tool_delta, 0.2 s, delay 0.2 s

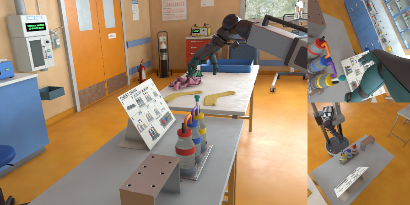R 196 239 1147, -5 96 27, -99 -2 -12, 91, tips 15 -6 122, 24 100 120, 7 101 123, -9 32 79, -18 32 70. Base. Camera 1374, -2 30 95, 100 6 0

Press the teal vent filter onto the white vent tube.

R536463452500500500502t500496499i500504499m500503500r500499499l500500500 B500500500
